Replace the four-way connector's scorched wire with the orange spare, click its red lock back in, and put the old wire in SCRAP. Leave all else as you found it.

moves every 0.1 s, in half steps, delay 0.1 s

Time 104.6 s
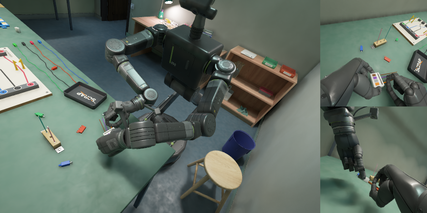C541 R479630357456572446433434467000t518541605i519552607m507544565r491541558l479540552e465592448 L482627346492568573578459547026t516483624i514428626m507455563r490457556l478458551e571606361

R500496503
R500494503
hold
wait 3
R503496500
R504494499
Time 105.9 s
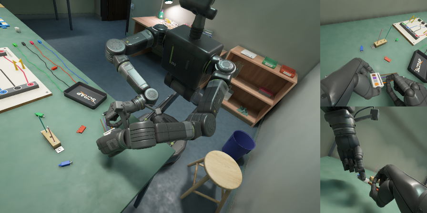C541 R480629356456572447433434467000t517540606i519551607m507545563r490542556l479541551e466592447 L483627346492568573578459547026t514483624i514428625m507455563r490457556l478458551e571606361

R504494499 Lt505469492i505530490
Lt506465490i505533488
Lt506463489i505535487
Rt503519486m500500499r500501499l500501499 Lt507464489i506534487
Lt506465490i505533488
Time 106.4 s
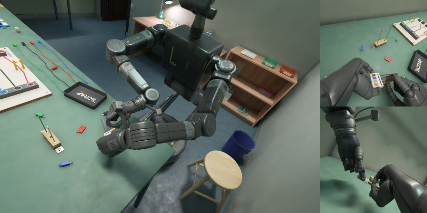C541 R480629356455572447433434467000t517540606i519551607m507545563r490542556l479541551e466592446 L483626345492568573578459547026t514483624i515428625m507455563r490457556l478458551e571606361

Lt507467490
R503494498497500500500
R505494496497502500500 L496500511t507468491i502531489
R506494495498504501500 Lt507469491
R509494493498506504500 L494500515t507470492i503530490
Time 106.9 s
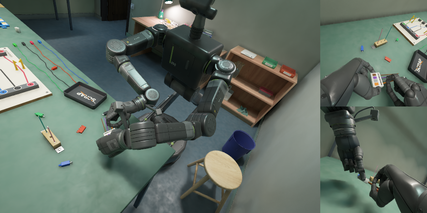C541 R480629356455572447432434468000t517541606i519552607m507545563r490543556l478542550e467592446 L483626345492568573578459548025t515482624i516428626m507455563r490457556l478458551e571606361

R512494493498506504500 Lt507471492i505528491
R511494494497504502500e519496485 L494500518t507472493i504527492
R508494494 Lt508473493i504526492
hold
hold
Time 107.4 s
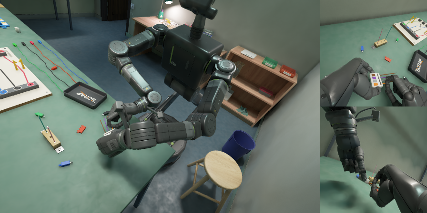C541 R481629356451570449433432472000t517541606i519552607m507545563r490543556l478542550e470592444 L483626345491568573578459548025t514482624i514427625m507455563r490457556l478458551e571605361

Lt509472493i505529491
Lt509470492i505531490
Lt509469492
hold
Lt509470492
R508492494
R509492493 L494502518
R510492490 L492502519
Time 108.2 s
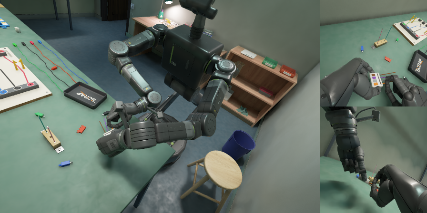C541 R481629355451570449432432472000t517541606i519552607m507545563r490543556l478542550e470592444 L483626345492568573578459548025t514482624i514427625m507455563r490457556l478458551e571605361

R511492489499500498500e512514493 L492502522
Re512522496
R511494491 Lt504470492
L492500522
R509494493498498501500
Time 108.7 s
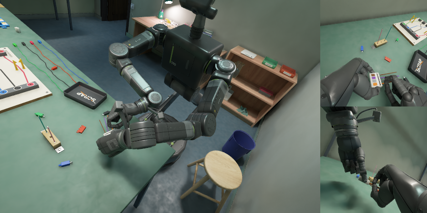C541 R481629355451570449432432472000t514541606i519552608m507545563r490543556l478542550e471595444 L483626346491568573578459548025t510481624i514427625m507455563r490457556l478458551e571606361

hold
Lt510472493
hold
hold
R506494495500500500500e506512498 L494500518
R505494496500500503500e507518499 L495500517
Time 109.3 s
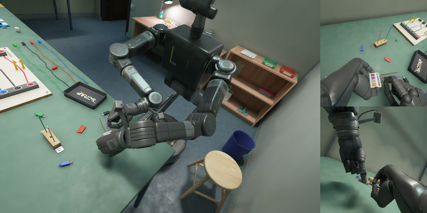C541 R482628355450570449432432472000t514541606i519552608m507545563r490543556l478542550e471595444 L482626346491568573577459548025t508481623i514427625m507455563r490457556l478458551e571606361

R504496499502500506500e509518498 L496502514
R503494500505502509500e510512497 L497500512
R502496503505504509500 L497500510
R502496503505504509500e510514497 L498500507t510472493i505530491
R502496503505502506500 L499500506
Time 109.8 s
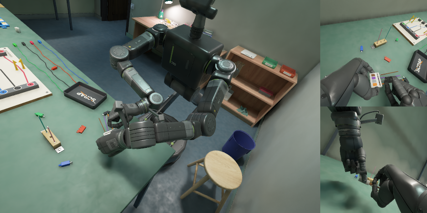C541 R481628355445569452435429472000t514541606i519552608m507545563r490543556l478542550e472598444 L483627346492568573578459548025t510481624i514427625m507455563r490457556l478458551e571606361

R501496502504502505500e506518501
R501496502
Lt505472493i505529491
hold
hold
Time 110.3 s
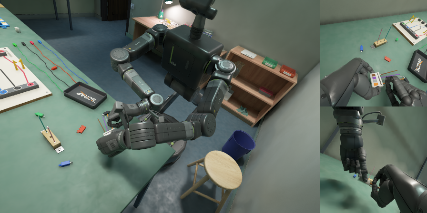C541 R481628356442568455437428471000t514541606i519552608m507545563r490543556l478542550e473601444 L483627346492568573578459547025t514482624i514427625m507455563r490457556l478458551e571606361

Lt504470492i504530490
R502498503e501512504
R499498506e499520508
R498498507e497520510
R496498508e496512508
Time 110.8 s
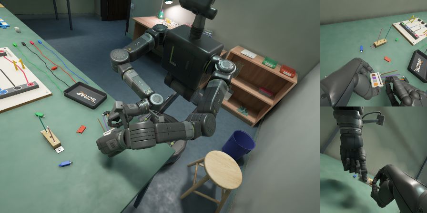C541 R481628356442568455437428471000t514541606i519552608m507545563r490543556l478542550e473603444 L483627346492568573578459547025t513482624i514427625m507455563r490457556l478458551e571606361

R496498508 Lt504478496i504523494m500500499
R495498507 Lt502487498i502515497
R495498507 Li502514497
hold
Lt500482497i502517496
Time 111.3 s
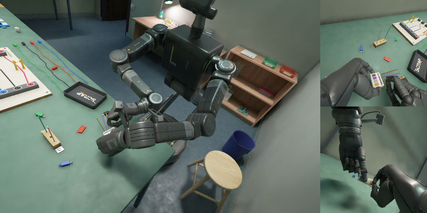C541 R480628357442568455437428471000t514541606i519552608m507545563r490543556l478542550e472604446 L482627346492568573578459547027t515483624i514428625m507455562r490457556l478458551e571606361

Rt506517488 Lt500476495i503522494m500500501
Rt506514490i503486490m500500501r500500501l500499501 Lt500471493i504527492
Rt505512492i502489492 Lt501468491i505530490
Rt505510493i502490493m500500502r500499502l501499502 Lt502465489i506533488
Lt502463488i506535486
Rt502506497i500494497 Lt502463488i499537485
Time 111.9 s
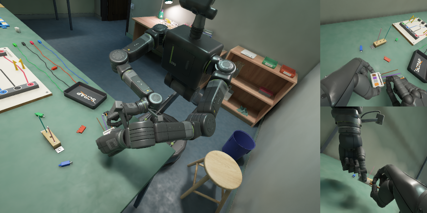C541 R480628357442568455437428471000t515540605i520552607m507545564r490542557l478541552e472604446 L482627346491568573578459548024t514481624i527428626m507455563r490457556l478458551e571606361

R498498501t499501500i500499500m500500499r500501499l499500499 Lt505462487i494539483
Rt499500500i500501500 Lt507462487i503538484
R500498500t499499500i500502500 Lt506465489i502535486
R502498499t499498500i500503500 Lt505470492i503530490m500500499
R503496500t500497500i500503500 Lt503478495i502522494r499499499l500499499
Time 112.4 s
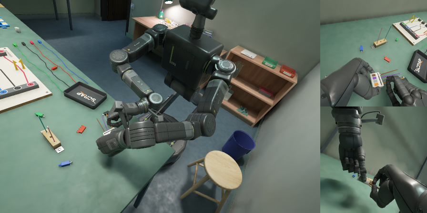C541 R480628357442568455437428471000t515539606i519552608m507545563r490543557l477541551e472604446 L482627346491568573578459548025t514482624i516428625m507455563r490457556l478458551e571606361

R503492508t501494500i499506500m500499504r500499502l501499502 Lt502487498i498514497m500499498
R506486513t502496500m500499507r500497504l501499505 Lt501488498i501512498m500500499
R509480518t502499500m500499507r500497504l501499505 Li502512498l501501500
R512478521m499500506r500499506l501500502 Lt500486498i502513498m500500501r500501500
R512480521m499500502r500500505l501500502 Lt500485498i502515497m500500501
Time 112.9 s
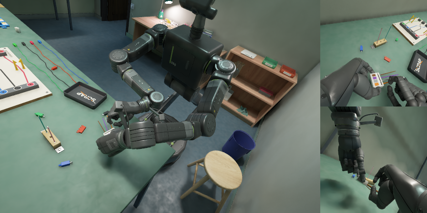C541 R481626358442568455438428471002t516534606i518559608m507543570r490540560l478540556e472604446 L482627346492568573578459547027t515483624i514427626m507455561r489456555l478457550e571606361

R511484517m500500502 Lt500483497i502517496
R506488511m500500502r500500502l500500502 Lt501483497
Rl500500502 Lr500500501
hold
hold
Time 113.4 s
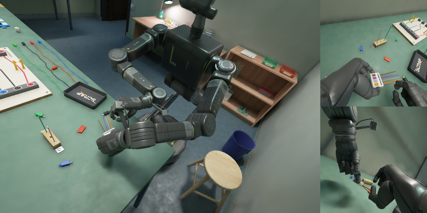C541 R483623361442568455438428471002t517535606i518560608m506543574r490540566l478540559e471603446 L482627346492568573578459547026t513483624i514427626m507455562r490457556l478458550e571606361

R499498506502498496500l500499501 L500498503501500502500
R496496508505494493500 L501498504
R493496511509490488500 L502498506504500505500
R487494513511488481500e469488525 L502496506505502506500
R485492517516486475500e461486531 L503498508506502508500
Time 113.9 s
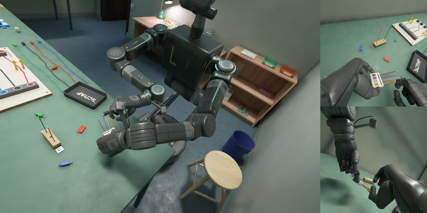C541 R482623363450574456434434464002t517535606i518560608m506543574r490540566l478539560e467602449 L483627347490566575579460546026t513483624i514427626m507455562r490457556l478458550e572607361

R484490518518482471500e458486538 L502498509506502508500
R483490521521482471500e460490539 L503500510506502511500t500483497i503517496
R485488522521484471500e466488534 L501498512507502512500
R486490521523488471500e473486527 L504500515506502513500
R488490517525490473500 L504498515506502513500
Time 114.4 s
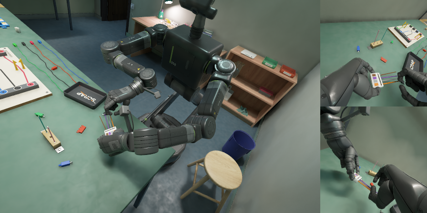C541 R480622367473589464427456447002t517535606i518560608m506543574r490540566l478539560e459599456 L483627348486561578583464543026t512483624i515427626m507455562r490457556l478458550e573610362

R487492516527494473500 L504498515504504512500
R487496516529496475500 L504498515504504512500
R486498514530498474500 L504498515501504512500
R487500513529500475500 L504498515499502511500e516512500
R487500513527500473500 L504498515496502511500
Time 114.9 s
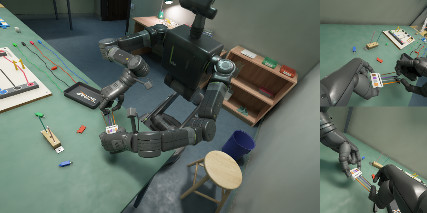C541 R477622371496599485423487437002t517535606i518560608m506543574r490540566l478539560e456596459 L484627352483557580587471539026t512483624i515427626m507455562r490457556l478458550e576615363

R487502513525502473500 L504496515496502511500
R486502511525506473500e503488490 L502498516496504508500t503482497i502518496
R488502507525508473500e503476488 L501496514496504508500
R488502504525512473500e505468483 L503498513495502509500
R488502501522514473500e511474481 L504498512496502511500
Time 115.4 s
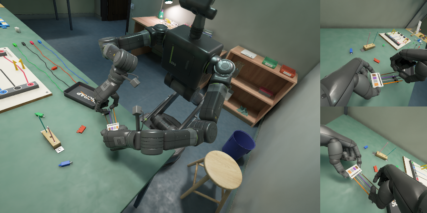C541 R475623374519598507422519441002t517535606i518560608m506543574r490540566l478539560e457593457 L484627355480559578590480538026t513483624i516427626m507455562r490457556l478458550e580619364

R490504500522518473500e514476479 L504498512497502510500
R489504496522518473500e517474476 L503496510497504510500
R488504494522520473500e522478473 L502498509496502508500
R488504491521520471500 L501496507498502507500
R490506490519522470500 L502498506498502507500
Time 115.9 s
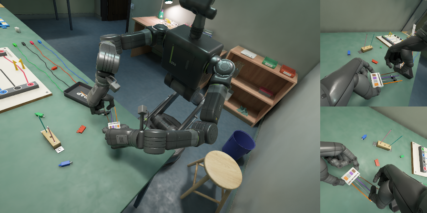C541 R473624373543588520422547459002t517535606i518560608m506543574r490540566l478539560e460587452 L484627356477559577592488537026t513483624i516427626m507455562r490457556l478458550e583622365

R491508489518522471500 L501498504498502507500
R490508490516520475500
R493506491514518479500 L500496503498502504500
R495504494510514484500
R499502498507510489500
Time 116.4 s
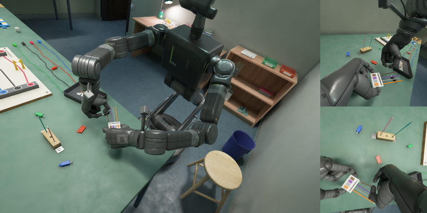C541 R472626370565572522430569480002t517535606i518560608m506543574r490540566l478539560e469584443 L484627357475559577593493536026t513483624i516427626m507455562r490457556l478458550e583623366

R498500501
R498498504499502498500
hold
hold
hold
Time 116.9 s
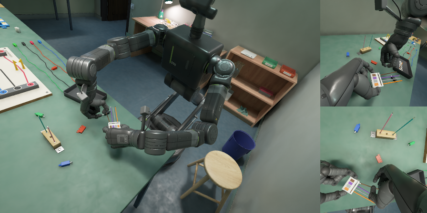C541 R471626370569570521432572483002t517535606i518560608m506543574r490540566l478539560e471583441 L484627357475559577593493535026t513483624i516427626m507455562r490457556l478458550e583623366

hold
R502502503496498498500
R505506503489498493500e480512516
R511512507482496486500
R512516509475494484500
R515516509476494486500
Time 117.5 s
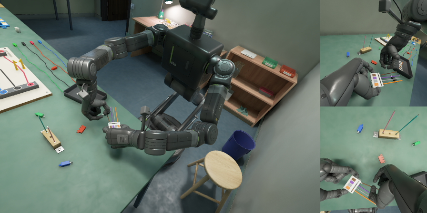C541 R473628370572567517437574476002t517535606i518560608m506543574r490540566l478539560e467586445 L485627357475559577593493535026t513483624i516427626m507455562r490457556l478458550e583623366

R515514506481496489500
R515510506489498493500
R514510504
R511506504499500498500
R507504502
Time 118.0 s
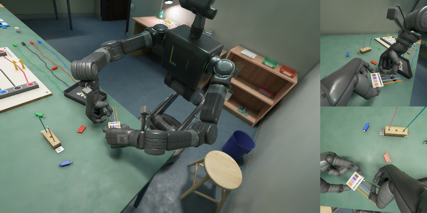C541 R476631370576564511442574466002t517535606i518560608m506543574r490540566l478539560e461594452 L484627357475559577593493535026t513483624i516427626m507455562r490457556l478458550e583623366

hold
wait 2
Rt501504501i501495500
hold
Ri500495500
Rt500502500i500495500
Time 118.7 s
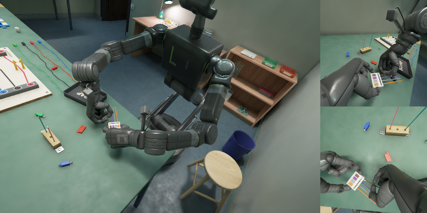C541 R477632370576564511442574466000t517537607i519556608m506543574r490540566l478539560e462595452 L484627357475559577593493536026t513483624i516427626m507455562r490457556l478458550e583623366

hold
Ri500499499
Rt501507495i502493495m500500499r500500499l501501499
Rt502514490i503486490m500500497r500500497l501500497
Rt503518487i504483487l501500497
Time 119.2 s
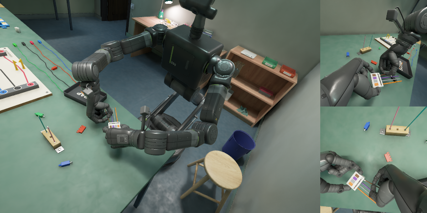C541 R477632370576564511442574466000t518539606i519553608m506543574r490540566l478539560e462595452 L484627357475559577593493535026t513483624i516427626m507455562r490457556l478458550e583623366

Rm500500497r500500497l501500497
Rt503519487i504482487m500500497r500500497l501500497
Rm500500497r500500497
R501498504i504482486m500500497r500500497l500500498
hold
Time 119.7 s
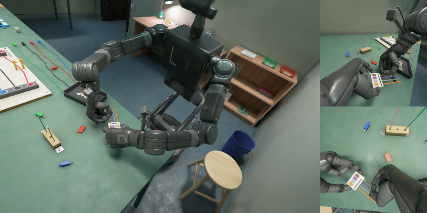C541 R477632370576564511442574466000t517540606i519552608m506543569r490540561l479539555e462595452 L484627357475559577593493535026t513483624i516427626m507455562r490457556l478458550e583623366

Rm500500497r500501497l500501498
hold
R501496502500502500500 L501496502498500501500
R502496503500504500500m500501498r499501499l500501499 L501496502497500500500
R502496503501508502500 L500496503493500498500
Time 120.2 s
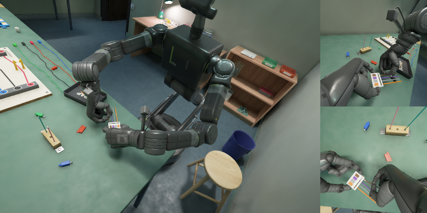C541 R477632370576564511442575466000t517540606i519552608m506543565r491540557l479540552e462595452 L484627357475559576593493535026t513483624i516427626m507455562r490457556l478458550e583623366

R504496505504510502500 L499494506490500497500
R505496503504514502500m500501499r500501499l500501499 L499494506490500497500
R505494503504514502500 L500494503489500496500
R504496502504514502500 L500494503490500497500
R502496503504510502500r500502499 L500494503492500499500
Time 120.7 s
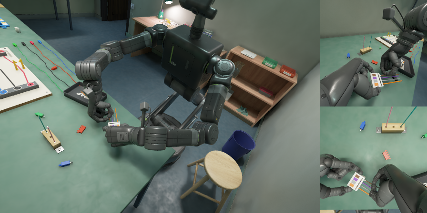C541 R478631370576565506439574474000t517540606i519552608m506545563r490542556l478542551e461595453 L484627357477565572593494536026t513483624i516427626m507455562r490457556l478458550e584622365

R502496503 L502498503496500498500
R502496503501502502500 Lt503482497i501517496
hold
hold
hold
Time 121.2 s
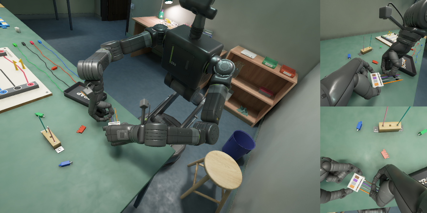C541 R478631370575566503436574479000t517540606i519552608m506545563r490543555l478542551e461595453 L485627357477568570593494536026t513483624i515427626m507455562r490457556l478458550e584621364

R500498500 L500496503
R502498496
R504498492
R505498491
R504496489
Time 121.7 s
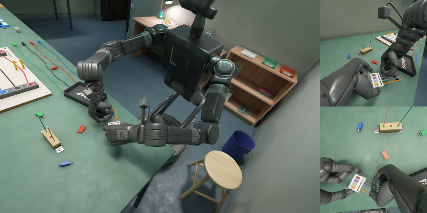C541 R478631369575566503437574478000t517540606i519552608m506545563r490543555l478542551e462595452 L484627357477568570593494536026t514483624i514427626m507455562r490457556l478458550e584621364

R504496489
R504498489 Lt501482497
R504498489
R505496491 Lt501481496i503518496
R504496492 L499498506t502478495i504522494
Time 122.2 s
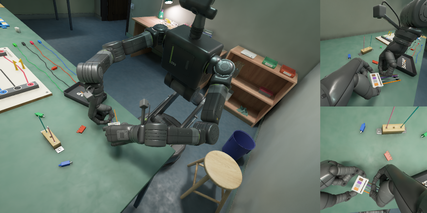C541 R479631366575565504437574479000t517540606i519552608m506545563r490543555l478542551e464594449 L485627357477568570593494536026t513483624i514427625m507455562r490457556l478458550e584621364

R503496495 Lt503474494i504525493
R503496498499500498500 Lt504471492i505529491
Lt505468491i505532490
Lt506465489i506535487
Lt506466490i506534488
